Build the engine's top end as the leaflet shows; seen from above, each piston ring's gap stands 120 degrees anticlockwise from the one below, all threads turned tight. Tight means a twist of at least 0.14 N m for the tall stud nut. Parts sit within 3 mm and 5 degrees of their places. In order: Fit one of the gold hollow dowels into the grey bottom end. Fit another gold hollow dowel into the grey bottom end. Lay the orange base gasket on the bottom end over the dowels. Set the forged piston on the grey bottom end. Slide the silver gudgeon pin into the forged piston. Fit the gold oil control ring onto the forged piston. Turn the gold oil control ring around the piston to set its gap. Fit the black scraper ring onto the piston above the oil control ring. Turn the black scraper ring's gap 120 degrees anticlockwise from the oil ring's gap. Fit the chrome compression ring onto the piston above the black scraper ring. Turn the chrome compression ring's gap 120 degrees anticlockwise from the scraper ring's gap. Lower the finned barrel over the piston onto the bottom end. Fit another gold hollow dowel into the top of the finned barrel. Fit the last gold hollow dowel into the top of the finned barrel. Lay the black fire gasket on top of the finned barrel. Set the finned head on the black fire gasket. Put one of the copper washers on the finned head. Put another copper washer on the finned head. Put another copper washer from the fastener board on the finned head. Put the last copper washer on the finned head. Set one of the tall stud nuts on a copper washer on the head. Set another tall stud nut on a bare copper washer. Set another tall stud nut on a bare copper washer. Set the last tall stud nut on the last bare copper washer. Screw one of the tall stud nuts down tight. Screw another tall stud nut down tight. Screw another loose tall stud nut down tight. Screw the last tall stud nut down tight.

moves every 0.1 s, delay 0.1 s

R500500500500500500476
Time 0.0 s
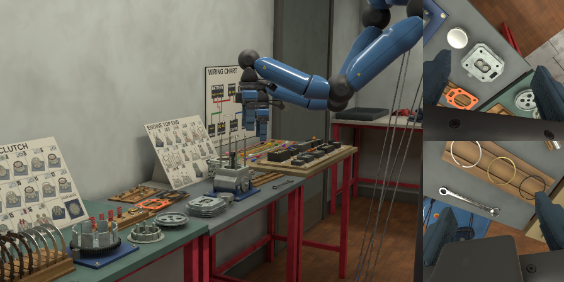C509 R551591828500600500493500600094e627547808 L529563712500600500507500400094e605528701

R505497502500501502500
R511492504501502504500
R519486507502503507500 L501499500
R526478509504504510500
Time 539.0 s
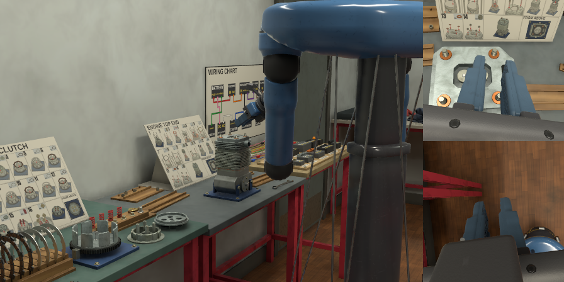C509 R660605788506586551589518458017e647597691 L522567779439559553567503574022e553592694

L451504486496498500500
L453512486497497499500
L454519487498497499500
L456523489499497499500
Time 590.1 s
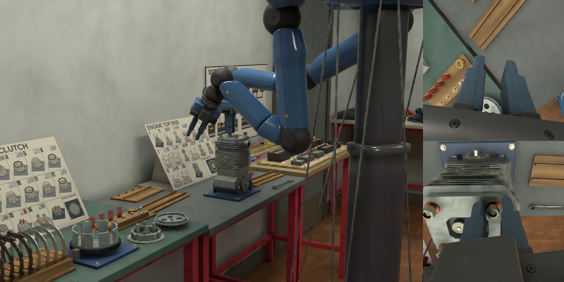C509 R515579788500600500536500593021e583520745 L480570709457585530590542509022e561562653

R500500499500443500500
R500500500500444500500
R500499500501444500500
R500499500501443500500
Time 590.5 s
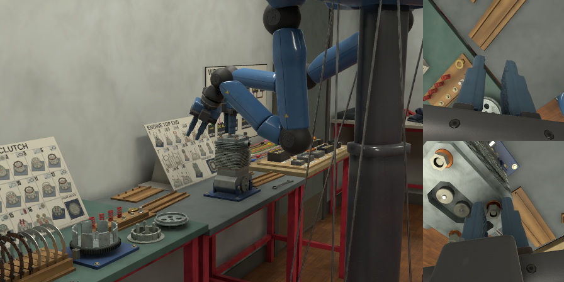C509 R515579788500600499452500588021e583520745 L480570709457585530590542509022e561562653

R500500500500443500500
R500500500500443500500
R500499500500443500500
R500500500500443500500
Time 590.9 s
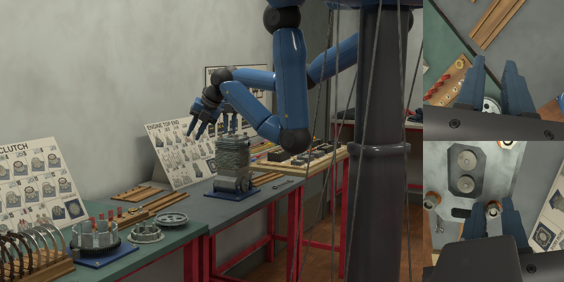C509 R515579788500600500400500509021e583520745 L480570709457585530590542509022e561562653

R500500500500457500479
R501499500500480500500
hold
R500500500
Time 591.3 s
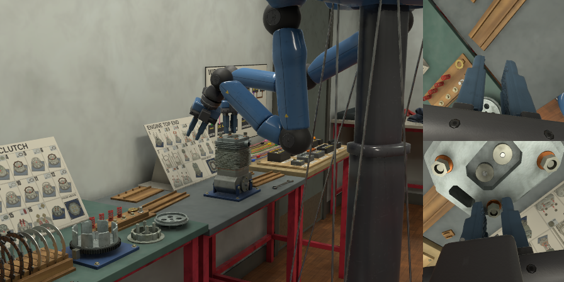C509 R515578788500600500409500459019e583520745 L480570709457585530590542509022e561562653

hold
R500500500500500500500
R500500500500513500500
R500500500500536500500
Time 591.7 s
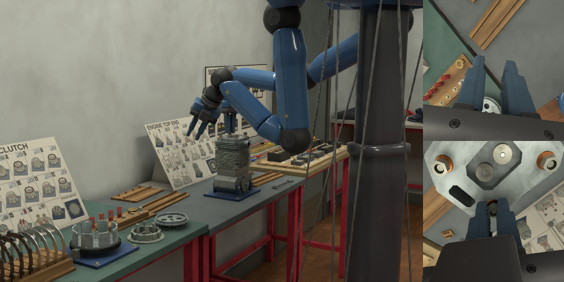C509 R515578788500600500409500459012e583520745 L480570709457585530590542509022e561562653

R500500500500552500500
R500500500500556500500
R500500500500556500500
R500500500500557500500
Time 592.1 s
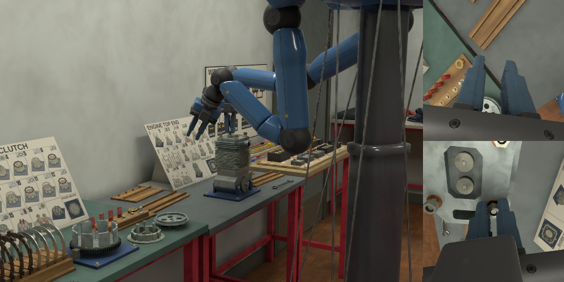C509 R516578788500600500407500537012e583520745 L481569709457585530590542509022e561562653

R500500500500557500500
R499500500500556500500
R499500500500557500500
R499500500500557500500
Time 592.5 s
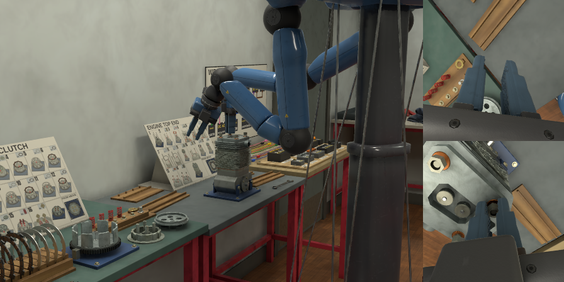C509 R516579788500600500468500595012e583520745 L481569709457585530590542509022e561562653

R499500500500557500500
R499500501500557500500
R499500501500556500500
R499500501500557500500
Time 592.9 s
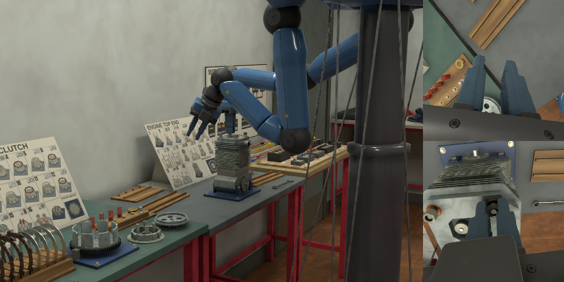C509 R516579788500600500553500585012e583520745 L481569709457585530590542509022e561562653

R499500501500557500500
R499500501501557500500
R499500501501556500500
R500500501500557500500
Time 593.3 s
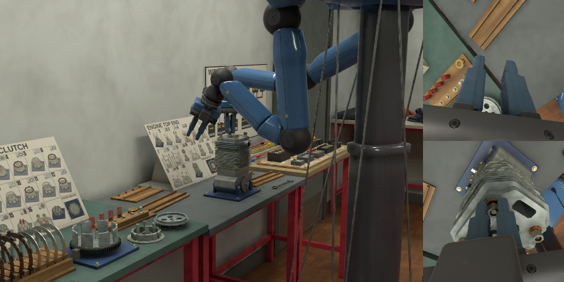C509 R516579787500600500597500525012e583520745 L481569709457585530590542509022e561562653

R500500501500557501500
R500500501501557500500
R500500501500557500500
R500499501500557500500
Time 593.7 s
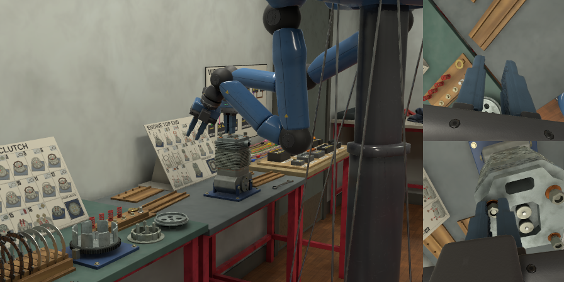C509 R515579787500600500581500442012e583520745 L480570709457585530590542509022e561562653

R501499501500556500500
R501499501500556500500
R501499501500544500500
R501499501501521500500
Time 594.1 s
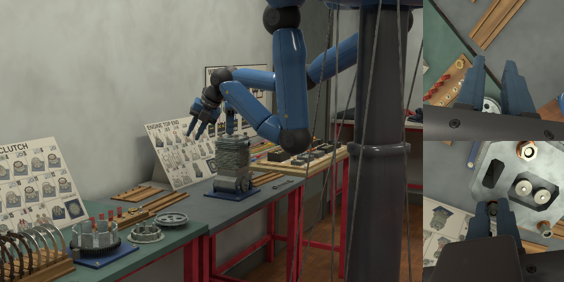C509 R515579788500600499500499400012e583520745 L480570709457585530590542509022e561562653

hold
hold
R501499500500500500510
R501499500500500500509
hold
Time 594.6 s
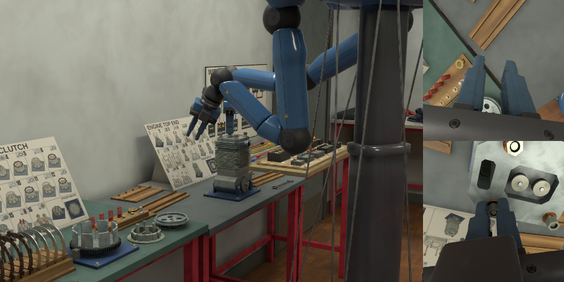C509 R515579788499600500489500401012e583520745 L480570709457585530590542509022e561562653

hold
R500500500500495500500
R500501500500475500500
R500501500500454500500
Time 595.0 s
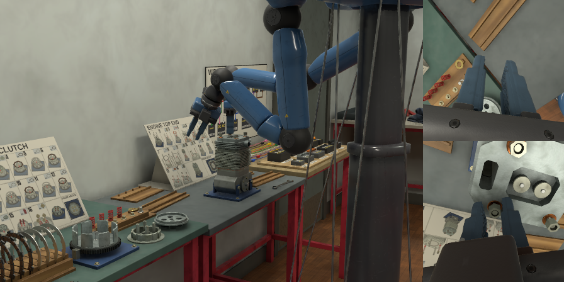C509 R516579788499600500492500400021e583520745 L481569709457585530590542509022e561562653

R500501499500445500500
R500500500500444500500
R500499500500444500500
R500499500500443500500
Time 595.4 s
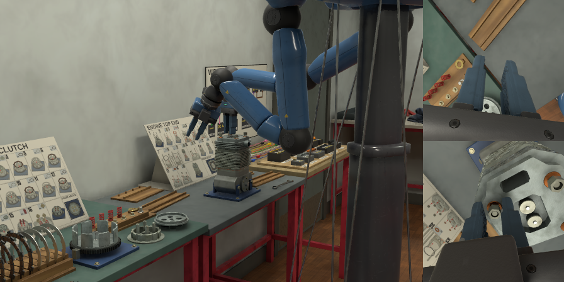C509 R515579788500600500572500430021e583520745 L480570709457585530590542509022e561562653

R500500499500443500500
R500500499500443500500
R500499500500443500500
R500499500500443500500
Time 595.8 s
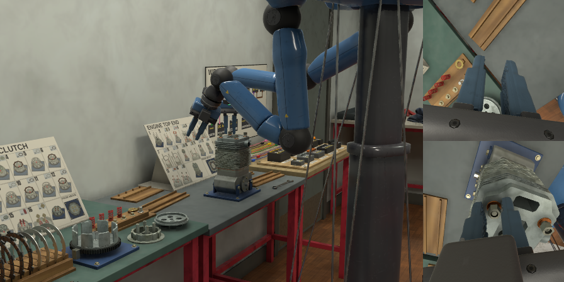C509 R515579788500600500599500511021e583520745 L480570709457585530590542509022e561562653

R501500500500444500500
R501500500500444500500
R500499500500443500500
R500499500500443500500
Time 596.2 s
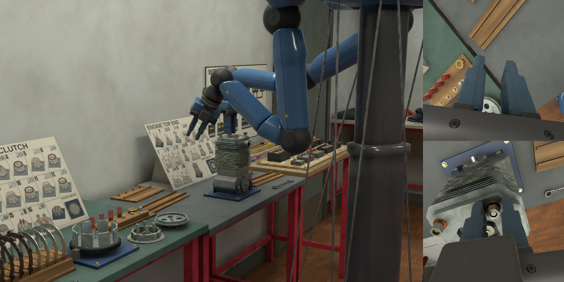C509 R516579788500600500556500583021e583520745 L480570709457585530590542509022e561562653

R500500500500443500500
R500500500500443501500
R500499500500443501500
R500500500500443500500
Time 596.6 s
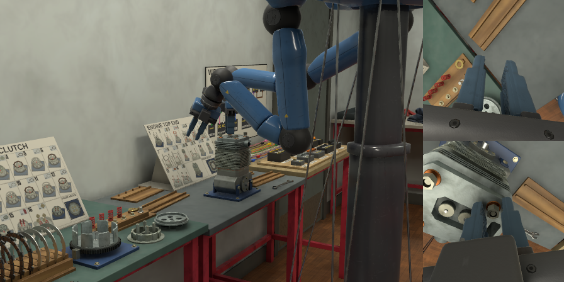C509 R515579788500600500483500598021e583520745 L480570709457585530590542509022e561562653

R500500500501443500500
R500500499501444500500
R501500499500444500500
R501500500500443500500
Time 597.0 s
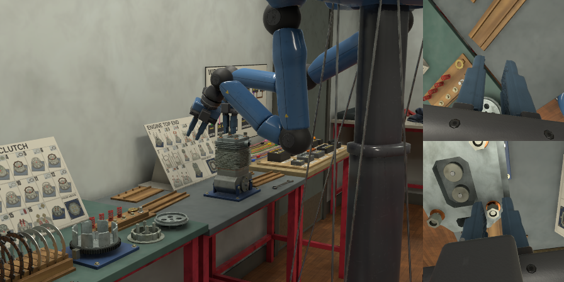C509 R515579788500600500409500540021e583520745 L480570709457585530590542509022e561562653

R500500500500443500500
R500500500500447500479
R500499500500468500500
R500499500500489500500
